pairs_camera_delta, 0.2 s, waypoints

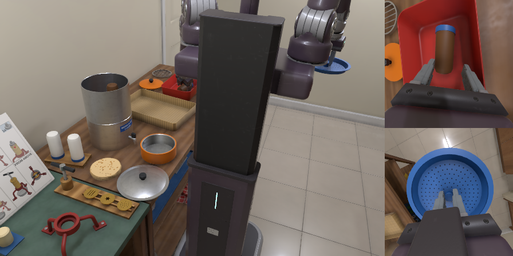R 605 -298 1339, 10 71 70, 83 33 -45, 21. L -49 -244 1774, -5 44 90, 72 64 -27, 66. Base. Camera 1579, 3 -84 -54

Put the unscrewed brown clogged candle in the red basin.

R: position x=+0 y=+0 z=+0 grip=-5 | L: position x=+0 y=-12 z=-8 | base forward=+0 left=+0 turn_left=+0.0
